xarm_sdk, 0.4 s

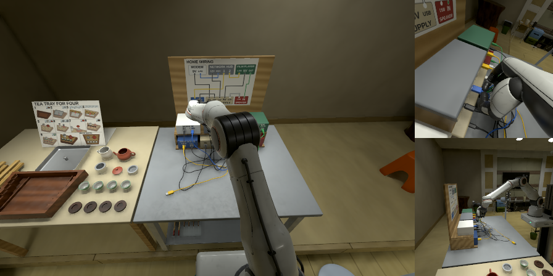R 785 62 128, 31 4 -95, -2 -100 -5, 0, tips 23 55 154, 26 77 157, 9 63 91, -14 60 81, -31 59 73. Base. Head -2 42. Camera 24 154 794, 74 -3 -67, -3 -100 0
arm.set_servo_cartesian([785.0, 62.2, 127.8, -176.9, -18.2, -2.3])
arm.set_gripper_position(0)
arm.move_thumb(22.6, 55.0, 154.1)
arm.move_index(26.2, 77.0, 156.7)
arm.move_middle(9.2, 63.3, 90.7)
arm.move_ring(-14.5, 60.2, 80.9)
arm.move_little(-31.0, 59.1, 73.4)
base.move(0.0, 0.0, 0.0)
head.move(-2.0, 41.9)

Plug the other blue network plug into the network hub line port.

arm.set_servo_cartesian([782.8, 62.4, 128.6, -176.9, -18.0, -2.0])
arm.set_gripper_position(30)
arm.move_thumb(24.6, 47.7, 154.2)
arm.move_index(25.2, 85.4, 156.4)
arm.move_middle(9.2, 62.2, 104.0)
arm.move_ring(-14.4, 56.9, 93.1)
arm.move_little(-29.4, 55.4, 82.7)
base.move(0.7, 0.0, 0.0)
